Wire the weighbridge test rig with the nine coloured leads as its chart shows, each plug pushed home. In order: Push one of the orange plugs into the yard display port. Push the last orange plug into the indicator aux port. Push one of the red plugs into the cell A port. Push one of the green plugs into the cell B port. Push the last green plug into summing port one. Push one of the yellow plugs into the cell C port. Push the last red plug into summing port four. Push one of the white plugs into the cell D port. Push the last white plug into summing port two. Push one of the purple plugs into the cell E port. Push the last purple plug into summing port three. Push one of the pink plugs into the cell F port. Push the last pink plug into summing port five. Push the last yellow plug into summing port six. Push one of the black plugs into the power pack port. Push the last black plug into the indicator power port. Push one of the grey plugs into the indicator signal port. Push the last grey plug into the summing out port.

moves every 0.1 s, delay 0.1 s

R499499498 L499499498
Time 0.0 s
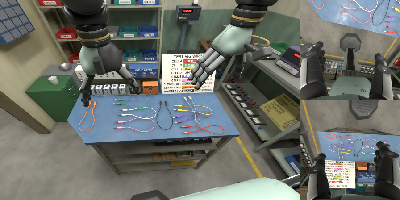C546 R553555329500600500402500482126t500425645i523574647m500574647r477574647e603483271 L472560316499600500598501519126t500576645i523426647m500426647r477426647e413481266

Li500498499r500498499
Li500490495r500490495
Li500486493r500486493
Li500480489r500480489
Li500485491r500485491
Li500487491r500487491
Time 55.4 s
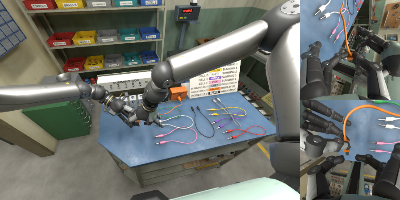C546 R491623328473596506594525523025t500478628i523603629m500520630r477602630e575519324 L483624337582545466538411474007t500514644i523422645m500489645r477412641e391550294

R524482474497511499500 L495496503488489513500
R529487487495522499500e526492489 L499498502485485517500
R532493501493532500500e528498489 L501499502483482519500
R535497512492539500500e531504489 L502500502483479520500
R536500517492543500500e531509490 L502501502483478520500
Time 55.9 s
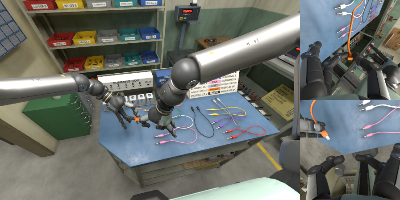C546 R505617322476597508595525483025t500478628i523602629m500520630r477603629e588515318 L481624340575560473564424510007t500514644i523423645m500489645r477412641e390545294

R536501519492545501500e530509489 L502500502484476518500
R535501519492545501500e527508488 L502501501485475517500
R534500518493545501500e525508488 L501501501486475517500
R534500518494545502500e524510487 L502500501487474516500
R535500519495545502500e523510487 L502500501488472515500
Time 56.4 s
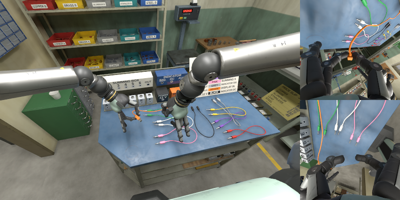C546 R525617332481598511548519414025t500478628i523602629m500520630r477603629e604519311 L481625341562577486567457560007t500514644i523423645m500489645r477412641e391541293

R536500519495544502500e520511488 L502501501489472514500
R535500519495545503500e520509487 L502501501490471513500
R534500519496545503500 L502501500491470512500
R535500519496545503500 L501501501492469511500
R534500518497545504500 L501501501493468510500
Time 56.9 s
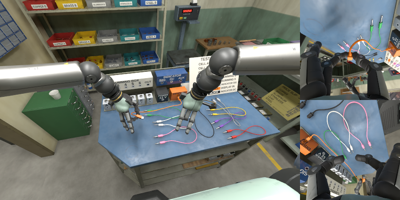C546 R545618343487598516465510407025t500478628i523602629m500520630r477603629e616525303 L482626343545589500530485594007t500514644i523423645m500489645r477412641e394538295

R533500518498543504500 L502501501495468509500
R531499517498541504500e510506491 L502501501496467508500
R527499514498536504500e507504493 L502501500497467507500
R521499512499529503500e506505495 L501502500498467506500
R512500506500517501500e502503499 L501502501500467505500
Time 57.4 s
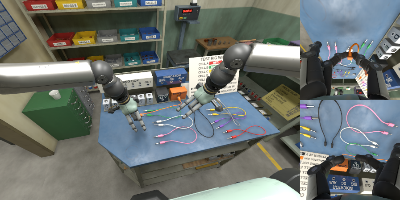C546 R562618353491598519410501456025t500478628i523602629m500520630r477603629e624531296 L483627344527595515471493595007t500514644i523423645m500489645r477412641e400538299

Re500501501 L501502501501466504500
L501502501502466503500
L501502501503466502500e525499510
L501501501505467501500
L502501500506466500500e528492508
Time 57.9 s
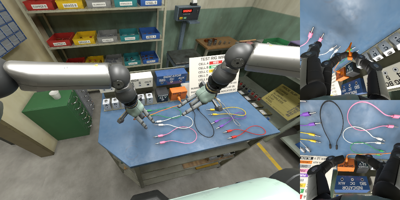C546 R564619354493598520406500465025t500478628i523602629m500520630r477603629e625532296 L483629346507595529420488559007t500514644i523423645m500489645r477412641e410538303

L502502500507467499500e535481506
L502502501509468499500e541475504
L501502500510468498500e542480503
L501502500511468496500e542484501
L501502501513469495500e542488500
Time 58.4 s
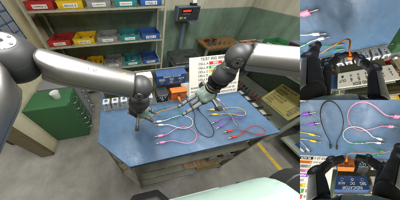C546 R564619354493598520406500465025t500478628i523602629m500520630r477603629e624532296 L484630348487589543401485500007t500514644i523423645m500489645r477412641e429529306

L501502501513472495500e539494499
L500502500512476495500
L500502499510481496500e526504500
L500500499506489498500
L500499499502496499500
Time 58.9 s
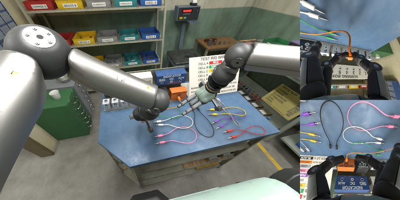C546 R564618354493598520406500465025t500478628i523602629m500520630r477603629e624532296 L484631349473581552410498456007t500514644i523423645m500489645r477412641e447526306

hold
hold
hold
hold
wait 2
L498499498
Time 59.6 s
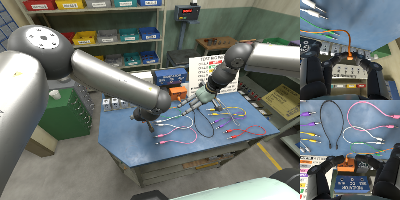C546 R564619354493598520406500465025t500478628i523602629m500520630r477603629e624532296 L484631349472581552411499454007t500514644i523423645m500489645r477412641e448526306

R498498499
hold
hold
hold
B500496497
R499499498 B501486487
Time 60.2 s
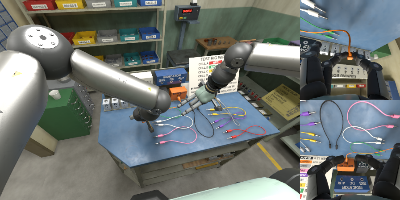C546 R563618354493598520406500465025t500478628i523602629m500520630r477603629e624531296 L484631349472581552411499454007t500514644i523423645m500489645r477412641e448526306

B502472475
R505501499500500501500 B502461465
B502456460
B502458462
B502467470
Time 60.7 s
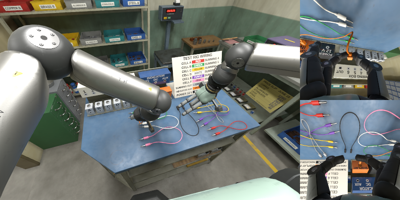C546 R564619354493598520406500465025t500478628i523602629m500520630r477603629e625532295 L485631349473581552411499455007t500514644i523423645m500489645r477412641e449526306

B501480482
B501491491
B503488488
B507476476
B510463466
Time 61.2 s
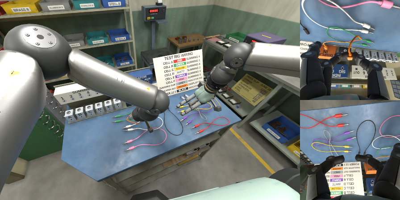C546 R563618354493598520406501465025t500478628i523602629m500520630r477603629e625531297 L484631349473581553411500454007t500514644i523423645m500489645r477412641e449526307

B511456461
L509500501 B511456462
B509464468
B506477479
hold
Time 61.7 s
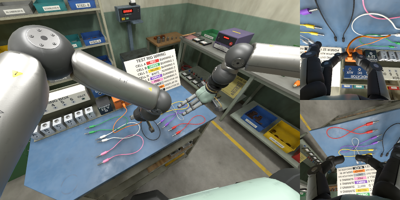C547 R563619353492598519406499465025t500478628i523602629m500520630r477603629e621532294 L483631348472581552411498454007t500514644i523423645m500489645r477412641e445526304

hold
hold
hold
hold
hold
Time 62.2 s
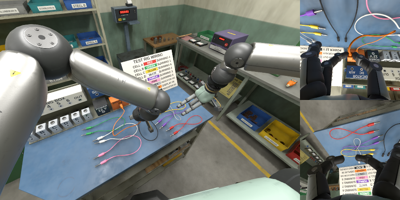C546 R564618354493598520406501465025t500478628i523602629m500520630r477603629e626532297 L484631349473581553411500454007t500514644i523423645m500489645r477412641e450526307

R500499499
hold
hold
hold
hold
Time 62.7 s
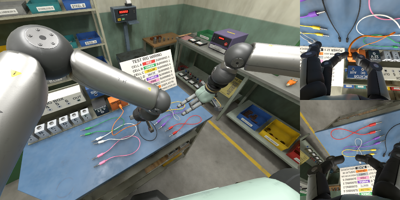C546 R563618354493598520406500465025t500478628i523602629m500520630r477603629e624532296 L484631349472581552411499454007t500514644i523423645m500489645r477412641e448526306

hold
L489496511
L477492525
L467488535
L463487540e472494498
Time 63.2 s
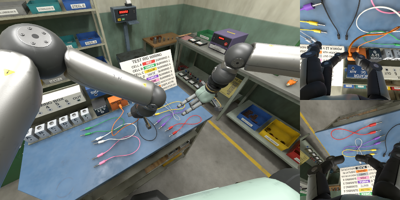C546 R563618354493598520406500465025t500478628i523602629m500520630r477603629e624532296 L479630354472580552411499454007t500514644i523423645m500489645r477412641e443525306

L462486543501499499500e474495497
L462486544e475498497
L463489542e481503499
L466493540e482511501
L473503532e486521505
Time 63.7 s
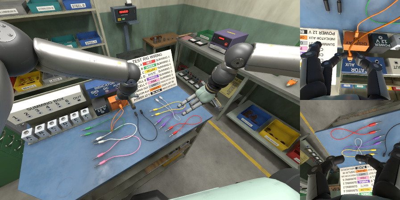C546 R564618354493598520406500465025t500478628i523602629m500520630r477603629e625532296 L459623378472580552412500453007t500514644i523423645m500489645r477412641e430523305

L480511524
L487515516
L492514511e500519505
L496508505e500515504
hold
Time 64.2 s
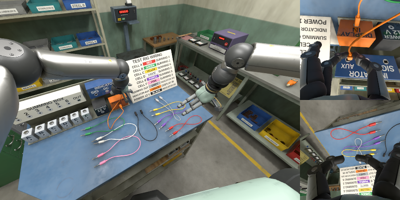C546 R564618354493598520406500465025t500478628i523602629m500520630r477603629e625532296 L450629391472581552411499453007t500514644i523423645m500489645r477412641e425533306

hold
hold
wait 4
L500499499t500474485m500537476
hold
hold
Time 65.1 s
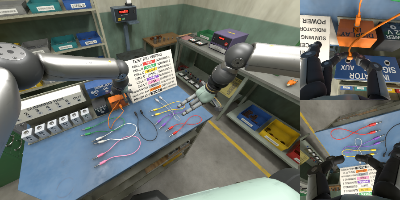C546 R564618354493598520406500465025t500478628i523602629m500520630r477603629e625532296 L450629392472580553411500454007t500514644i523423645m500489645r477412641e425534307

hold
L499498504500500501500
L499497508500501502500
L499497506
hold
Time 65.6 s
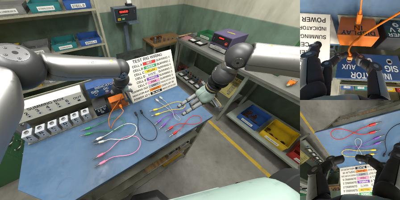C546 R564618354493598520406500465025t500478628i523602629m500520630r477603629e625532296 L450629394471580553411498454007t500513644i523423645m500489645r477412641e427534307

hold
hold
hold
hold
L497499501
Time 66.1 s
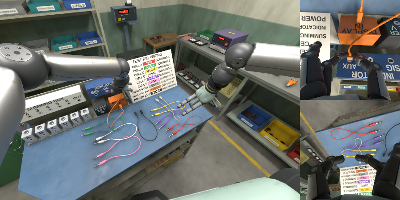C546 R564618354493598520406500465025t500478628i523602629m500520630r477603629e625532296 L450629394471580553411498454007t500513644i523423645m500489645r477412641e427534307

L495499504501501499500
L494499506
L494499506
L493499507
L493499509
